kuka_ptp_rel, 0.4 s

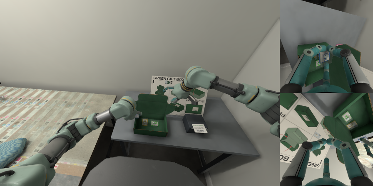R joints 83 39 -83 100 100 -89 -17, 585 -153 224, 32 19 -93, -27 96 10, 46, tips 0 -8 147, 7 4 147, -66 39 146. L joints 46 24 -58 115 76 -132 -33, 518 113 119, 46 5 -88, 71 58 40, 38, tips 0 8 147, 7 -4 147, -55 -32 147. Torso joints 418. Base. Head 6 41. Camera 110 8 681, 74 8 -66, 10 -99 0

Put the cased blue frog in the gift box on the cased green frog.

R: PTP_REL {A1 0.12, A2 0.04, A3 -0.03, A4 0.23, A5 0.07, A6 -0.10, A7 0.23}
R: GRIP(46.4)
L: PTP_REL {A1 1.63, A2 -11.45, A3 -3.71, A4 -7.83, A5 -2.88, A6 -1.16, A7 0.69}
L: GRIP(23.0)
